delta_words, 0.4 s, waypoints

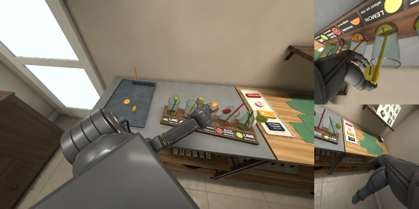R 507 277 -160, 0 100 0, 76 0 64, 81, tips 13 -10 103, 18 89 104, 3 90 105, -11 90 102, -24 88 86. L 256 457 424, 10 1 99, -61 -79 7, 43, tips 13 -9 105, 20 -65 105, 6 -65 105, -8 -35 52, -18 -34 47. Base. Head 50 48. Camera 1486, 0 74 67, 100 0 0

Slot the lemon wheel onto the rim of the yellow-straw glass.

R right 0 L left 1 down 6 away 2 tipaway 0 close 15t500496500i500501500m500502500r500500500l500500500 B500500500
